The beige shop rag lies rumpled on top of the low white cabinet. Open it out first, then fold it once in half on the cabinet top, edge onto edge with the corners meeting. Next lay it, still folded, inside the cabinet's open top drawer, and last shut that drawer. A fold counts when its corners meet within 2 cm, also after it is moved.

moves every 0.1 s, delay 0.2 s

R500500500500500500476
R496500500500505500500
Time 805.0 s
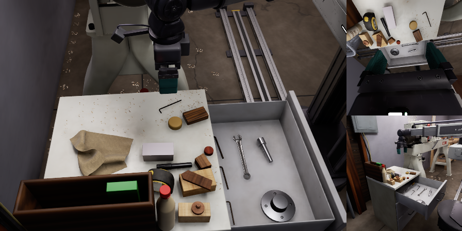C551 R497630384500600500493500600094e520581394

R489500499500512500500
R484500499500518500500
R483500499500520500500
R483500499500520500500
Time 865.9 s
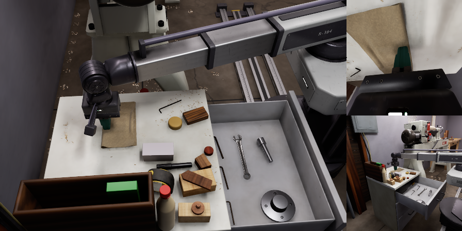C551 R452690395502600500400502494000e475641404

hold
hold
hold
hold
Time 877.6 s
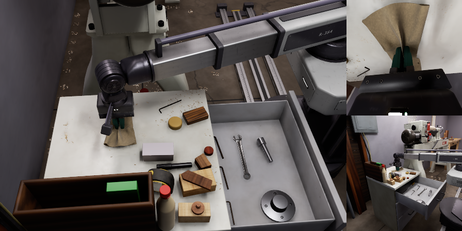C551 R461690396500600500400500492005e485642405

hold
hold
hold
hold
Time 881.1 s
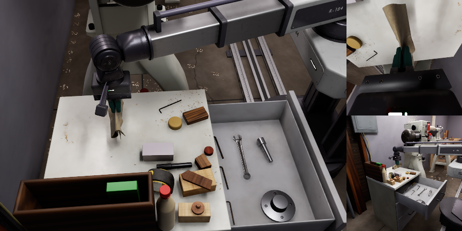C551 R461670396500600500400500492003e485621405

hold
hold
hold
hold
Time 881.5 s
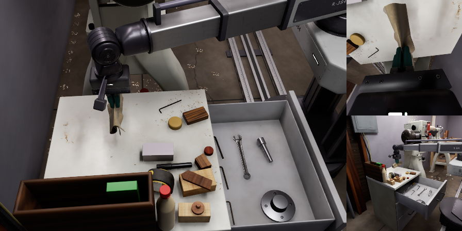C551 R461666396500600500400500492003e485618405

hold
hold
hold
hold
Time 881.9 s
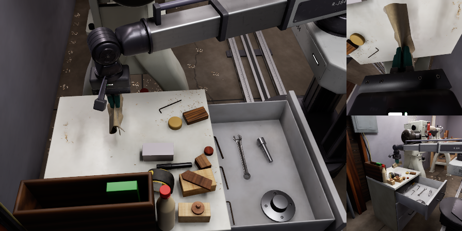C551 R461666396500600500400500492003e485618405

hold
hold
hold
hold
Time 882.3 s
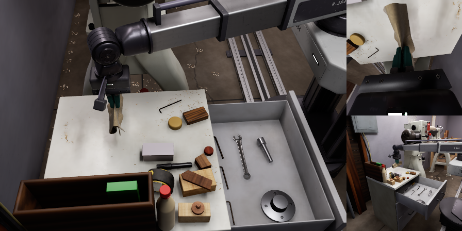C551 R461666396500600500400500492003e485618405

hold
hold
hold
hold
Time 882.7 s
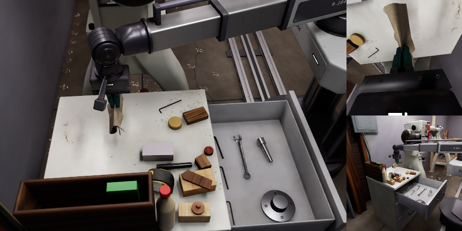C551 R461666396500600500400500492003e485618405

R503500499
R520500494500501500500
R540500489500502500500
R553500486500503500500
R555500486500503500500
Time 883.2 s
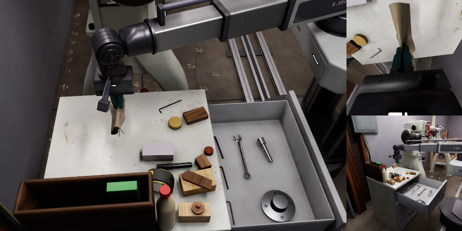C551 R466667394500600500400500493003e487618404

R555500486500503499500
R555500486500503499500
R554500486500503499500
R554500485499503500500
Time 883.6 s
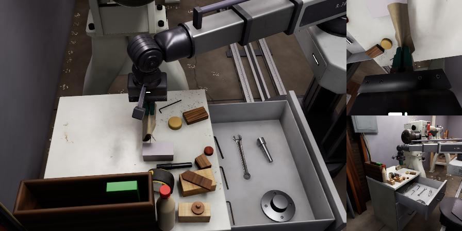C551 R487666389500600500400500497003e507618400

R554500485499503500500
R553500485500503500500
R553500484500503499500
R553500484500503499500
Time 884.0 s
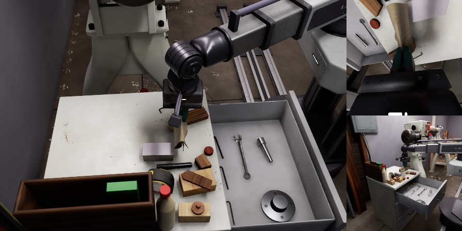C551 R509666383499600500400499501003e528618397

R553500483500503499500
R553500482500503500500
R552500479499503500500
R550500476499503499500
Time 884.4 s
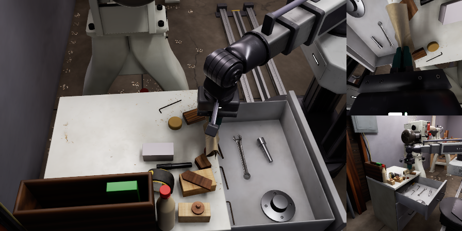C551 R530666376500600500400500505003e547618393

R548500473500503499500
R545500472
R530500481
R512500491499501499500
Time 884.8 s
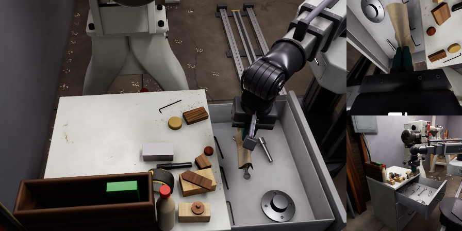C551 R549666367499600500400499509003e564618387

R501500498
hold
hold
hold
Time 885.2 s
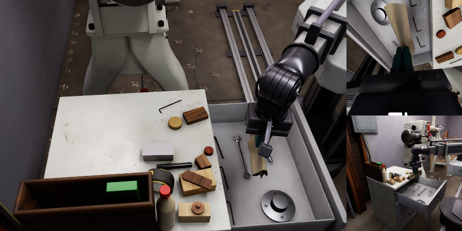C551 R555666363500600500401500510003e570618383

hold
hold
R500501500
R500504500e500504500
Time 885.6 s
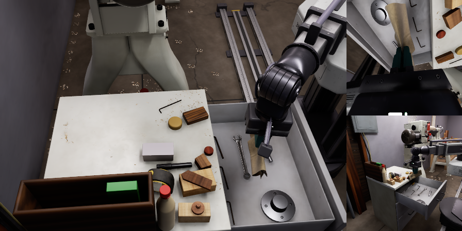C551 R555666363500600500401500510003e570618383

R500509500e500509500
R500515500e500515500
R500520500e500520500
R500525500e500523500
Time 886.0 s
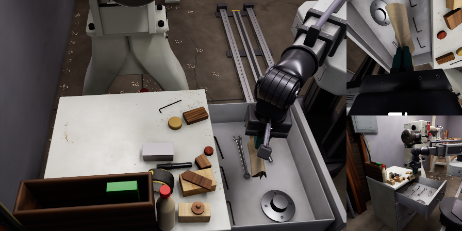C551 R555669363500600500401500510003e570619383

R500529500e500524500
R500531500e500525500
R500531500e500524500
R500532500e500524500
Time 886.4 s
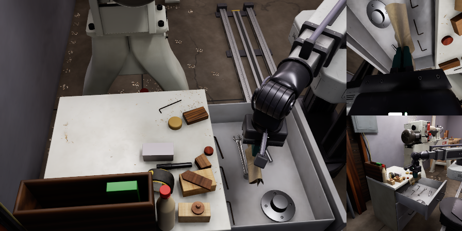C551 R555678363500600500401500510003e570628383

R500531500e500524500
R500531500e500524500
R500531500e500524500
R500531500e500524500
